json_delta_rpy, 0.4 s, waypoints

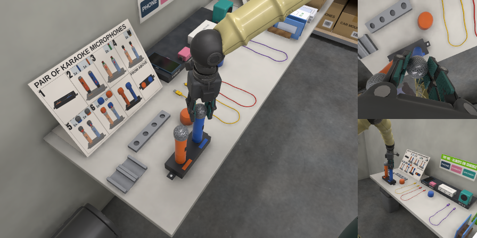R 663 95 188, 2 1 -100, -43 -90 -1, 40. Base. Camera 287 470 815, 49 -38 -79, -61 -79 1

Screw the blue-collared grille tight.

{"arm": {"position": {"x": 0.2, "y": -0.3, "z": -4.3}, "rotation": {"roll": 0.4, "pitch": 0.5, "yaw": -49.6}, "grip": 0.01}, "base": {"forward": -0.1, "left": 0.0, "turn_left": 0.0}}
